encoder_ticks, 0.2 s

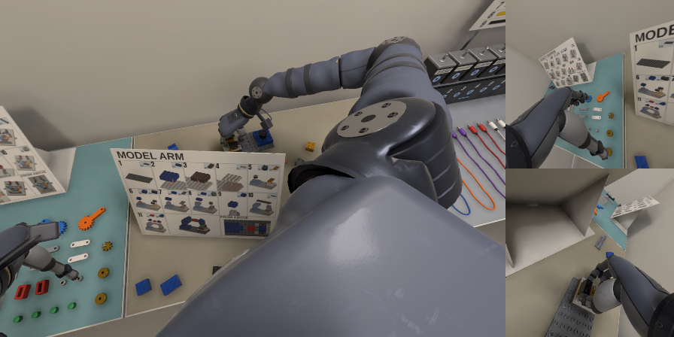R joints 43 71 -74 99 103 -35 -54, 443 -311 69, 0 0 -100, 48 88 0, 14, tips 15 27 124, 15 68 125, 6 45 63, -10 42 56, -22 41 51. L joints 18 25 -21 144 17 -115 36, 404 178 250, 0 0 -100, -100 0 0, 96, tips 15 12 123, 21 -106 124, 4 -106 125, -13 -107 122, -28 -104 102. Torso joints 833. Base. Head -46 62. Camera 94 -47 685, 33 -34 -88, -72 -69 0
2532,2861,1207,3174,3218,1646,1436,14,15,27,124,15,68,125,6,45,63,-10,42,56,-22,41,51,2250,2336,1807,3686,2236,738,2462,96,15,12,123,21,-106,124,4,-106,125,-13,-107,122,-28,-104,102,833,0,0,2048,1520,2751

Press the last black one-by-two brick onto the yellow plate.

2530,2857,1208,3167,3220,1647,1432,0,17,46,119,18,50,119,6,44,63,-11,42,57,-21,41,51,2250,2336,1807,3686,2236,738,2462,96,15,12,123,21,-106,124,4,-106,125,-13,-107,122,-28,-104,102,833,0,0,2048,1520,2751
